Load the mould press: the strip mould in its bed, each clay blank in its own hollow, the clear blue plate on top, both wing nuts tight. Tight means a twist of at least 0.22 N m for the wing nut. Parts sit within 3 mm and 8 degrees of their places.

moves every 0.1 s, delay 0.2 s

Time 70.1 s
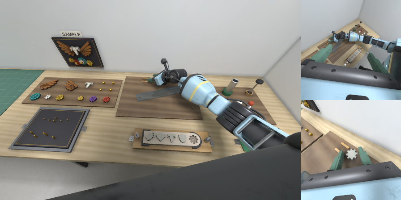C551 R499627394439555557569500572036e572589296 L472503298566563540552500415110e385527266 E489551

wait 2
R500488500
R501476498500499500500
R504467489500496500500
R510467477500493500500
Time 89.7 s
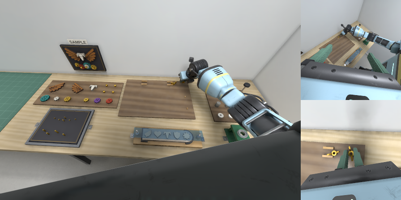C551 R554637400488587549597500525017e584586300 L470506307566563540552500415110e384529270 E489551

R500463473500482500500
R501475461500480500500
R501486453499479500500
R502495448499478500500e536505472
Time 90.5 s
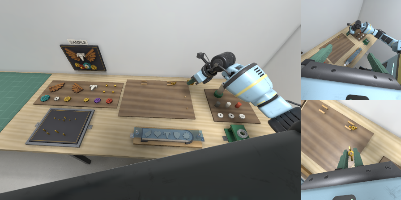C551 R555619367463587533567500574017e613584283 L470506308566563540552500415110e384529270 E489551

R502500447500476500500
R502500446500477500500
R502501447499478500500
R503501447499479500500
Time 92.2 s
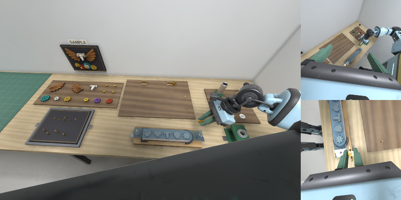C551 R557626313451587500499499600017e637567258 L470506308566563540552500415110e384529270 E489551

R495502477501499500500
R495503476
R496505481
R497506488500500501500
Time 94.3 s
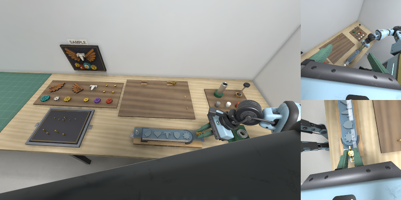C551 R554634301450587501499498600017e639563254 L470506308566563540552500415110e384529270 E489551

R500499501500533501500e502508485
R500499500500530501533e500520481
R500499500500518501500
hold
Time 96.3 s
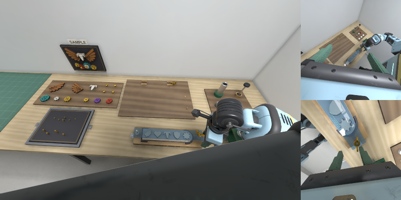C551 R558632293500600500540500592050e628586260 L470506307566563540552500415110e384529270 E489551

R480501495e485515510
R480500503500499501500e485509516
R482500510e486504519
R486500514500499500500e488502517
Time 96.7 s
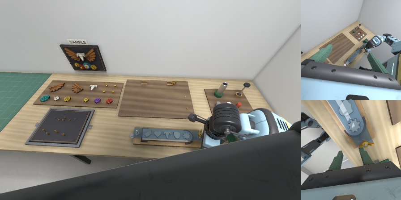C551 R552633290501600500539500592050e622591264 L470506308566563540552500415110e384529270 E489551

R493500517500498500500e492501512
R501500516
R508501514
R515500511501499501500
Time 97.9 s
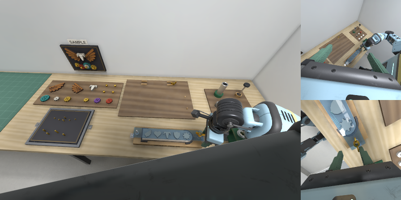C551 R559633293500600500534500594050e630581262 L470506307566563540552500415110e384529270 E489551

R481500495
R479500502500498500500
R480500508
R484500513
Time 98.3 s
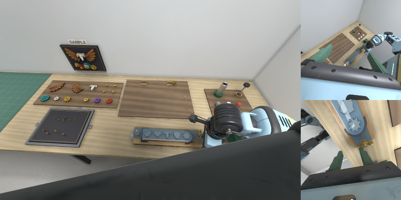C551 R553633290500600500534500594050e624587265 L470506307566563540552500415110e384529270 E489551

R491500516500499500500
R500500516
R508500515500499501500
R514500512
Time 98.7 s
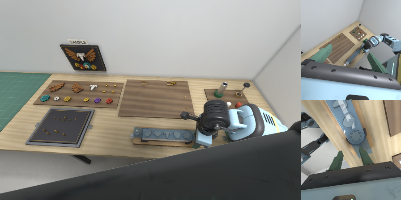C551 R548633295501600499532500595049e619591269 L470506307566563540552500415110e384529270 E489551

R519500506501499500500
R520501499
R520501492500499499500
R516500486
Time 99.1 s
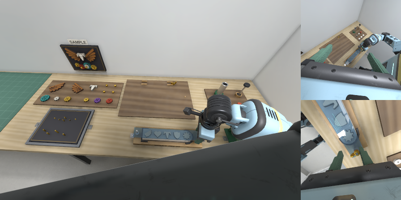C551 R554633298500600500531500595050e625585266 L470506307566563540552500415110e384529270 E489551

R510500483500499500500
R501500484
R493500485499499500500
R491500488
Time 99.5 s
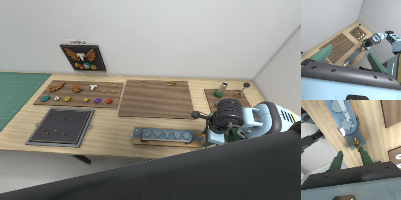C551 R559633293500600500529500596050e630580262 L470506307566563540552500415110e384529270 E489551

R494500494500499500500
hold
hold
R499500500
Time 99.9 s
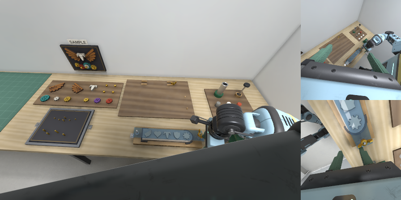C551 R557633289500600500528500596050e629582262 L470506307566563540552500415110e384529270 E489551

R492500500
R485501501
R482501505500499500500
R482500509
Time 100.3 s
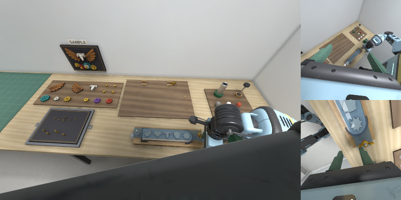C551 R554634290501600500528500596050e626585264 L470506307566563540552500415110e384529270 E489551

R487500514500498501500
R494500517
R503500516
R509500514500499500500
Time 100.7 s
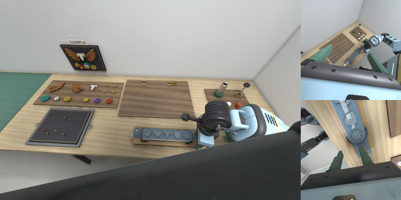C551 R549634294500600500526500596049e621590267 L470506307566563540552500415110e384529270 E489551

R515500510
R521501504501499499500
R522500497501499500500
R520500491
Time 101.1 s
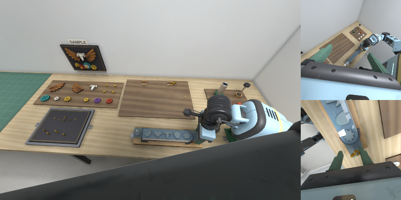C551 R554634298500600500525500597049e625586266 L470506307566563540552500415110e384529270 E489551

R514500486
R507500484500499499500
R499500484
R492501486499499500500
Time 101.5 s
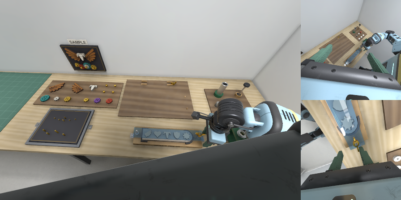C551 R560634293500600500524500597050e630579262 L470506307566563540552500415110e384529270 E489551

R485501490
R480500495500499500500
R479500502
R480500508500498501500
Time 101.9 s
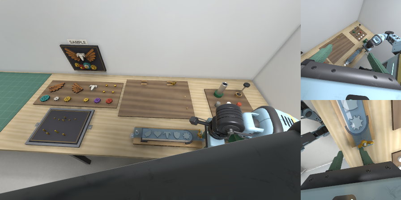C551 R555634290501600500523500597050e627584263 L470506307566563540552500415110e384529270 E489551

R486500513
R493500516500499500500
R502500516
R508500515500499500500
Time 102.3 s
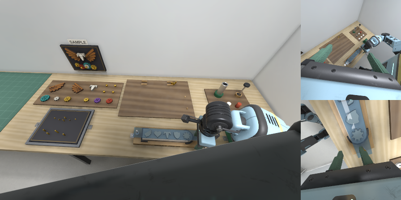C551 R550634294500600499521501598049e621590268 L470506307566563540552500415110e384529270 E489551

R515500511501499500500
R519501507501499500500
R515501508500497500500
R509501510500496500471
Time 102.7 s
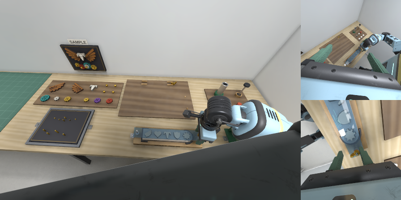C551 R554634298500600500519500598050e625586266 L470506307566563540552500415110e384529270 E489551

R503500507
hold
hold
R500500499500503499500
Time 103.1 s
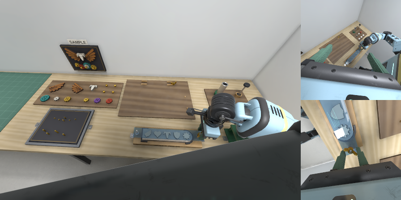C551 R556634301500600500516500599021e625584266 L470506307566563540552500415110e384529270 E489551

R500500499500519500500
R500501500500536500500
R500501499500542500500
R500500500500539500500
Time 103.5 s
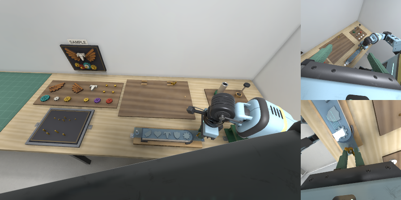C551 R556634301500600500541500591021e625586266 L470506307566563540552500415110e384529270 E489551

R500500500500531500500
R500500500500523500500
R500500500500513500500
hold
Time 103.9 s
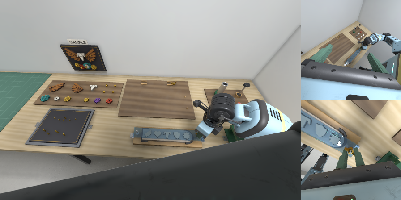C551 R556634301500600500579500562022e624589264 L470506307566563540552500415110e384529270 E489551

hold
R500500500500506500500
R500500500500511500500
R500500500500509500500
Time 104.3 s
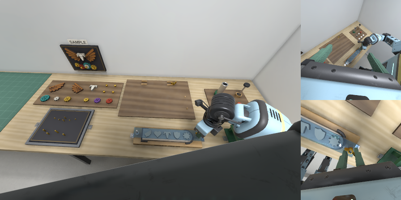C551 R556634301500600500582500557022e623589264 L470506307566563540552500415110e384529270 E489551

hold
hold
R500500500500501500512
hold
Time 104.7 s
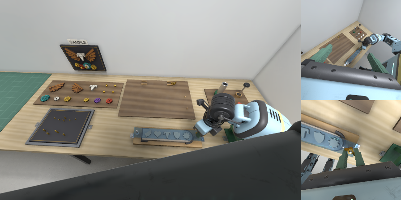C551 R556634301500600500586500551022e623590264 L470506307566563540552500415110e384529270 E489551

hold
R500500500500501500500
hold
hold
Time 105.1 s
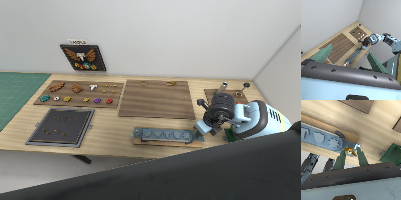C551 R556634301500600500587500550034e623590264 L470506307566563540552500415110e384529270 E489551

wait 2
R500490500
R499480503e502491509
R497476517502500501500e499488516
R494477532505501503500e494493519
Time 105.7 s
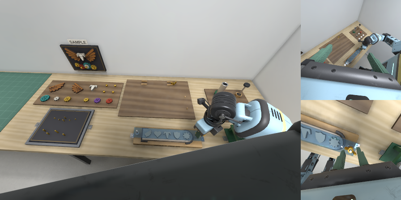C551 R556631301500600500587500550034e623589264 L470506307566563540552500415110e384529270 E489551

R491485545507502504500e488500519
R490493551508503505518e485505517
R490497554510503505500
R490499555511503506500
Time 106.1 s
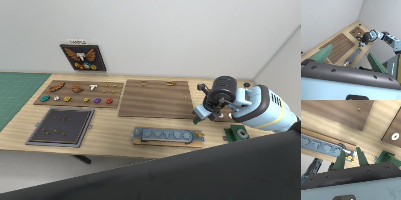C551 R553623319495599509588500547035e619587273 L470506307566563540552500415110e384529270 E489551

R490499556512504506500
R490499555513504506500
R489499556514504506500
R489499555514504506500
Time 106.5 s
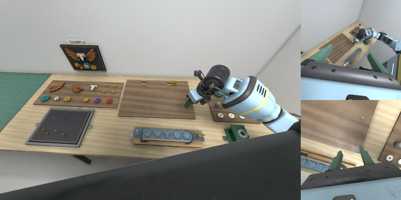C551 R549623343487596526591501543052e612589279 L470506307566563540552500415110e384529270 E489551

R490499555514504505500
R490499556514504505500
R490500555513504505500
R490501555513504505500
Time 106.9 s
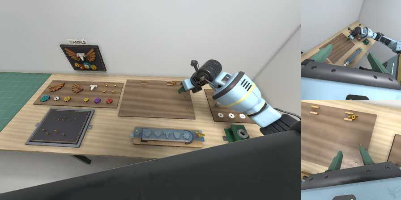C551 R544622367482588544593500537052e603592285 L470506307566563540552500415110e384529270 E489551

R490504553512503504500
R490510551512503503500
R492521544511503503500
R493530535509502503500
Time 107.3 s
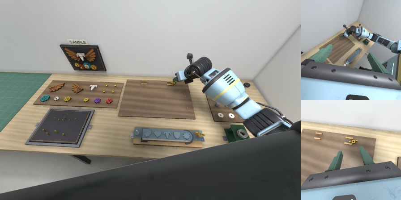C551 R540624390479578560595500532052e592592292 L470506307566563540552500415110e384529270 E489551

R496532522506502502500
R498526511
R500516504502500500500
hold
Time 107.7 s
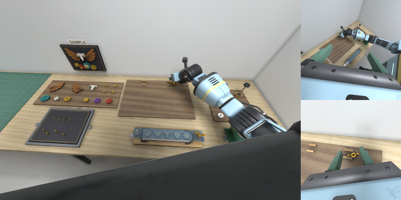C551 R538635400479572566595501530052e584594294 L470506307566563540552500415110e384529270 E489551

hold
hold
R500504500500502500500
R500508500500503500500
R500512500
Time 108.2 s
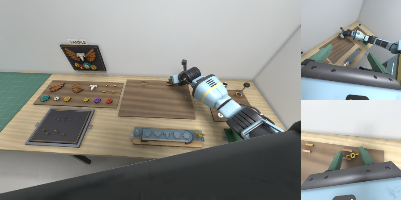C551 R538637401479571567595500530052e582595294 L470506307566563540552500415110e384529270 E489551

R500513500
R500511500
R500506500
hold
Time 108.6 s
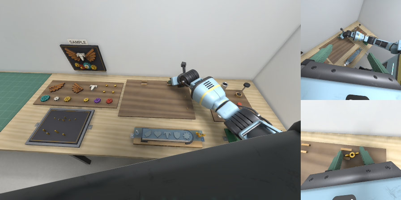C551 R538642401480571568596500527052e581596294 L470506307566563540552500415110e384529270 E489551

hold
R500501500500500500485
hold
hold
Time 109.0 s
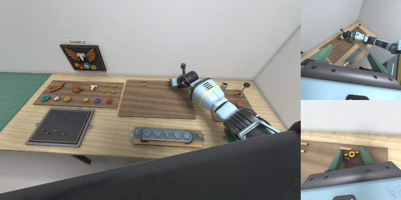C551 R538643401480571568596500528052e580597293 L470506307566563540552500415110e384529270 E489551

hold
hold
R500500500500500500495
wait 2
R500489500500500500504
R499477500500499500500
R498464498500494500500
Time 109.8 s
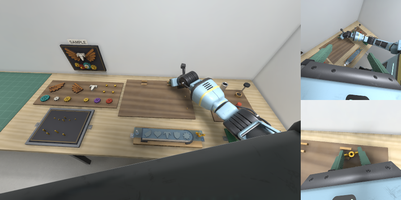C551 R538642401480571568596500528041e581596293 L470506307566563540552500415110e384529270 E489551

R495457493500489500500
R490457483500485500500
R483463472499483500500
R477477462499481500500
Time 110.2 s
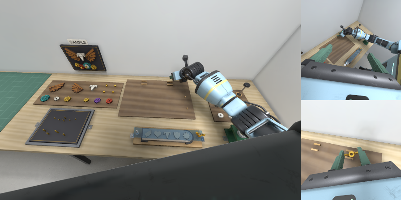C551 R536625397471571565591500541041e588592294 L470506307566563540552500415110e384529270 E489551

R473489456500479500500
R472498453500478500500
R472500452500477500500
R472500452499476500500
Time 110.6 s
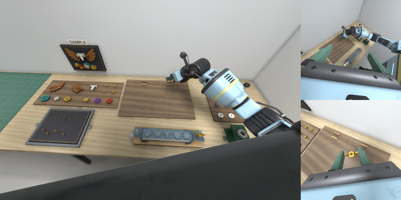C551 R525618379454571553575499566041e597592290 L470506307566563540552500415110e384529270 E489551

R471501451499475500500
R472501451500475500500
R472501450500475500500
R473500452499476500500
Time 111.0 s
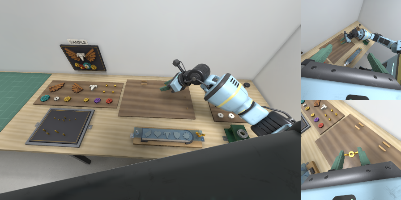C551 R513618358438571533547499588041e601592286 L470506307566563540552500415110e384529270 E489551

R472500452499476500500
R472501452500477500500
R473500452500478500500
R473501452500479500500
